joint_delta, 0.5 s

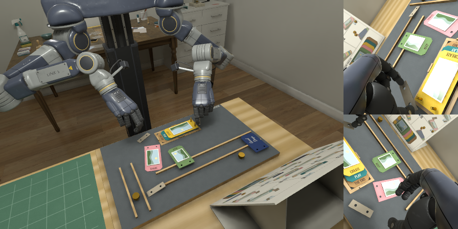R joints 56 75 -88 128 53 -74 47, 405 -116 123, 0 1 -100, 91 42 0, 41, tips 15 19 124, 23 75 125, 6 75 125, -10 40 66, -22 39 60. L joints 56 53 -80 116 47 -77 17, 448 127 84, 0 0 -100, -85 52 0, 27, tips 15 -15 124, 15 -70 125, 6 -45 63, -10 -42 56, -22 -42 51. Torso joints 531. Base. Camera 955 -198 571, -73 31 -61, 44 90 -6

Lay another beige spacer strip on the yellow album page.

R500500501500500500500501t500499500m500500500r500500500l500500500 L431441455583246318856485t501488498i501513497m500500500r500500500l501501501 B500500500
